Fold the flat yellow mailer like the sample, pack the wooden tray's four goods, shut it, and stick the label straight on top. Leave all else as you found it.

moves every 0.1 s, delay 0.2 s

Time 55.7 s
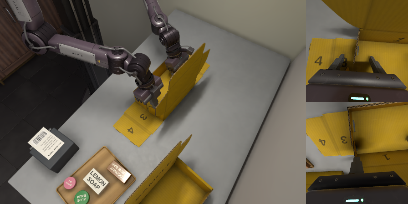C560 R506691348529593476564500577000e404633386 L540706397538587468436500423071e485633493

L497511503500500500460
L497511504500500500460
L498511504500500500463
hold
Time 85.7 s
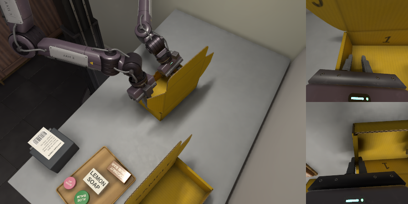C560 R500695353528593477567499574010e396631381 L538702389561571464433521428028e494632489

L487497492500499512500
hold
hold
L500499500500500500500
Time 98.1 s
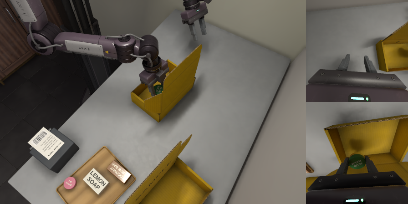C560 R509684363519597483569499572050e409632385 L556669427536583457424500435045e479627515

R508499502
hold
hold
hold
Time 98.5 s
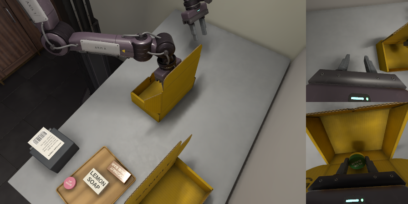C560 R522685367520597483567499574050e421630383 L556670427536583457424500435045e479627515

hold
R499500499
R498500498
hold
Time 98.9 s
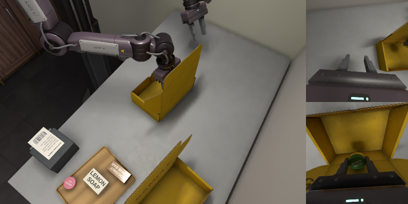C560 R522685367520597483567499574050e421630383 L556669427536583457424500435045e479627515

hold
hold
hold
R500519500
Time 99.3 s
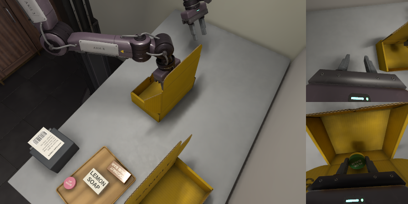C560 R522685367520597483567499574050e420630383 L556669427536583457424500435045e479627515

R500538500
R499543500
R499537500
R499526500
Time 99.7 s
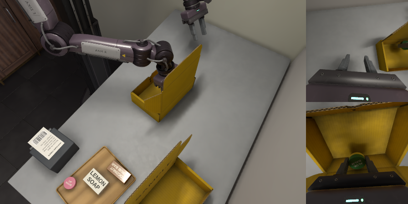C560 R522696367520597483567499574050e421630382 L556670427536583457424500435045e479627515

R498515501500500500514
R499506500
R499501500
hold
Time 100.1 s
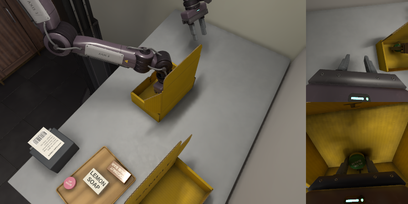C560 R522706367520597483567499574050e424629382 L556669427536583457424500435045e479627515

hold
hold
hold
hold
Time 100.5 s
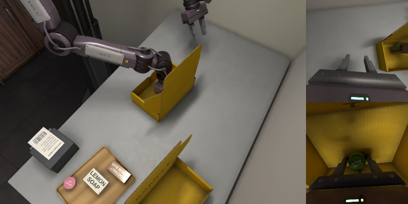C560 R522706367520597483567499574064e424629382 L556669427536583457424500435045e479627515

hold
hold
R498499500
hold
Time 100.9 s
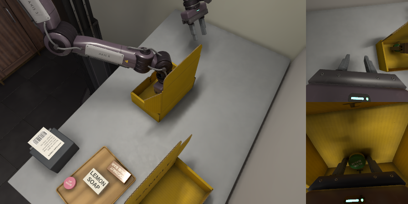C560 R522706367520597483567499574064e424629382 L556669427536583457424500435045e479627515

hold
hold
R499487500
R498476500
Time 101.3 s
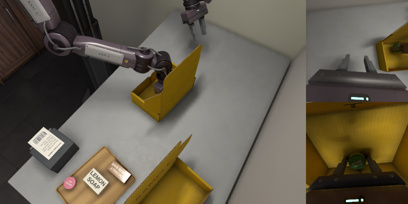C560 R522706367520597483567499574064e424629382 L556669427536583457424500435045e479627515

R498472500
R497470500
R495461498
R489455495
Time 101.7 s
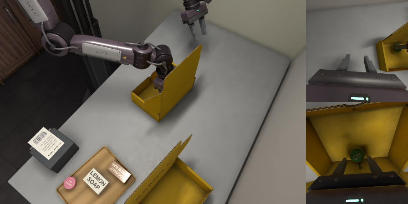C560 R522696367520597483567499574064e422630382 L556669427536583457424500435045e479627515

R476464486
R463477477
R455489473
R453497472
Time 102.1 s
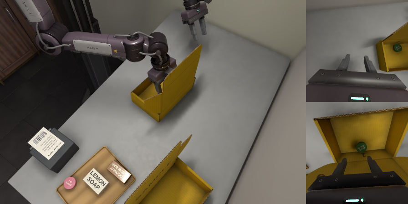C560 R515680363520597483567499574064e416631384 L556670427536583457424499435045e479627515

R454501471
R455501471500501500500
R455501471
R455502471
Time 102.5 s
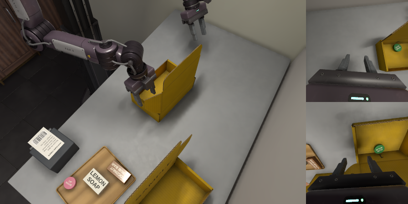C560 R497678352520597483567499574064e402633391 L556669427536583457424500435045e479627515

R457502469
R459503466
R461505463500501501500
R463506461e515501498
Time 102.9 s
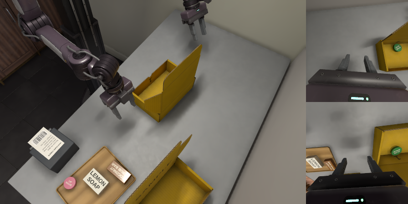C560 R475679336520597484568498574064e397633402 L556669427536583457424500435045e479627515

R465506459500501500500e515501490
R466506458
R466507458
R466507459
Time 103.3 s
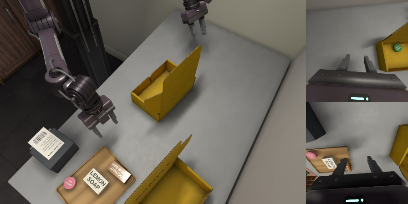C560 R460682319520597484569498573064e403633403 L556669427536583457424500435045e479627515

R466506459499501500500
R466506458
R467506459
R467506459
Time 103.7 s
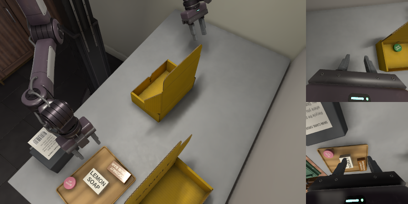C560 R447685302520597484569498573064e408633393 L556669427536583457424500435045e479627515

R466506459
R468505462500501501500
R481503477
R494500494
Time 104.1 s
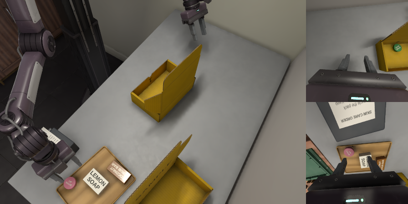C560 R430689282520597483569498572064e405630377 L556669427536583457424500435045e479627515

hold
hold
hold
hold
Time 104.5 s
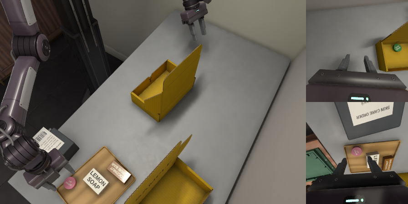C560 R427690278519597483570499572064e403628371 L556669427536583457424500435045e479627515

hold
R500499501
R500499502
hold
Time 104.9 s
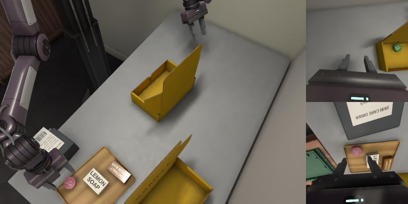C560 R427690278519597483570499572064e403628371 L556669427536583457424500435045e479627515

hold
hold
R502519499
R503537497500500499483
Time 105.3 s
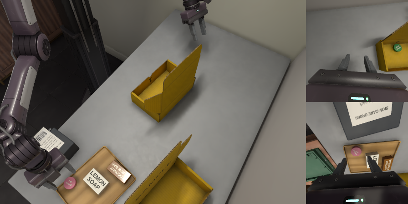C560 R427690278519597483570499572064e403629372 L556669427536583457424500435045e479627515

R500535498
R499523499499500500500
R499511501
hold
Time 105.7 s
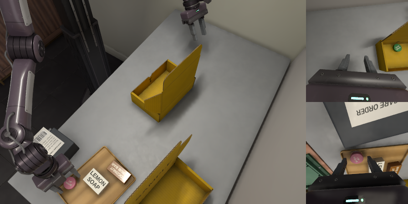C560 R428703277520597484570498572064e400627369 L556669427536583457424500435045e479627515

hold
hold
hold
hold
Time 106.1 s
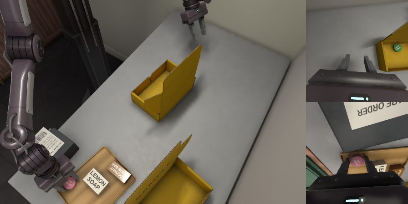C560 R428705277519597483570499572047e399627368 L556669427536583457424500435045e479627515

R500499501500500500497
hold
hold
hold
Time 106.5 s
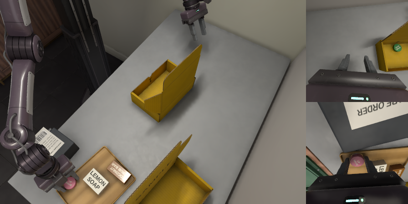C560 R428705277519597483570499572047e399627368 L556669427536583457424500435045e479627515

R500499501500500500497
R500499501500500500497
hold
R500499501500500500497
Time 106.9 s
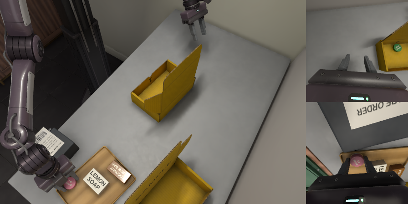C560 R428705277519597483570499572042e399627368 L556669427536583457424500435045e479627515

hold
hold
R500486502500500500497
R501464503
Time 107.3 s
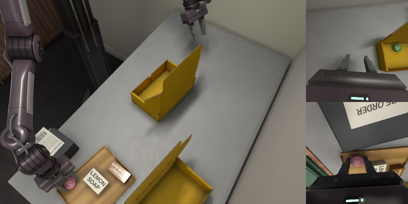C560 R428705277519597483570499572042e399627368 L556669427536583457424500435045e479627515

R506452509
R513454520
R522467532
R529483540500499500500
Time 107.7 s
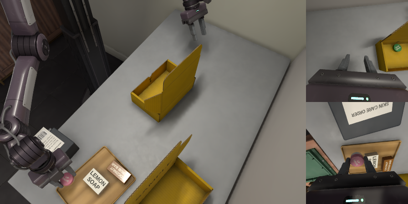C560 R430690279519597483570499572042e402629372 L556669427536583457424500435045e479627515

R532494544
R533498545
R533499545
R533499544
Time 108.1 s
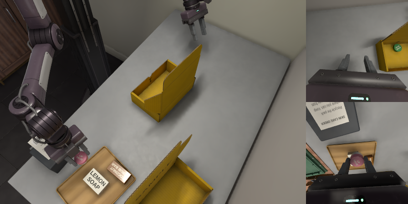C560 R441683294519597483569499572042e409632386 L556669427536583457424500435045e479627515

R532499544500499500500
R532500544
R533499544
R533499543500499499500
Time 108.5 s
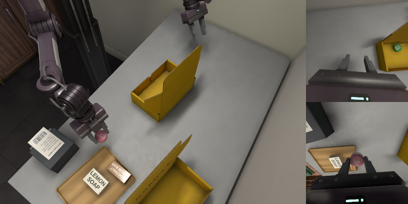C560 R458683316519597483569500573042e405634399 L556669427536583457424500435045e479627515

R532499543
R532499544
R533499544
R533499544
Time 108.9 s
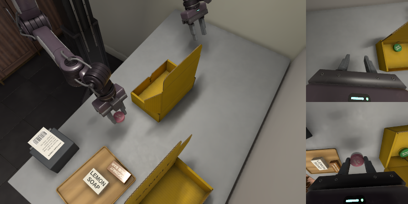C560 R473683335519597483568499573042e395633402 L556669427536583457424500435045e479627515

R532499544501499500500
R531499545
R532499545500499499500
R532500544500499499500
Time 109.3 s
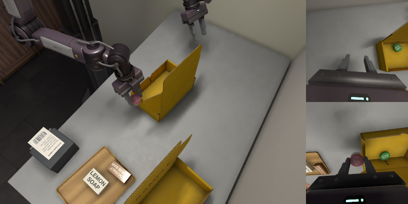C560 R487682355519597483568499573042e392632394 L556669427536583457424500435045e479627515

R533501543
R535502543
R527502533
R511501515
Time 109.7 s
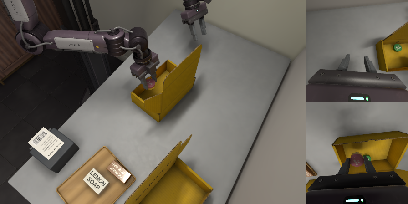C560 R500683372519597483568499574042e399632386 L556669427536583457424500435045e479627515

hold
hold
hold
R499499500
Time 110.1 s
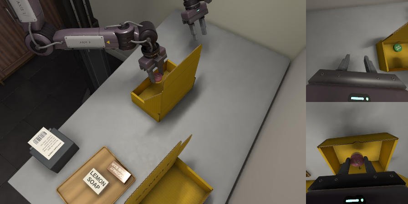C560 R508684380520597483567499574042e406632384 L556669427536583457424500435045e479627515

hold
R500499500
hold
hold
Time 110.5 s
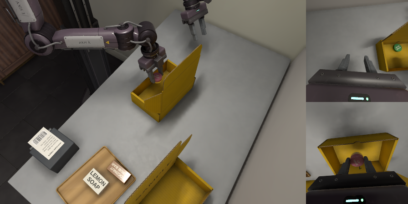C560 R508684380520597484567499574042e406632385 L556670427536583457424500435045e479627515

hold
R499519500
R499538500
R499543499e505499492
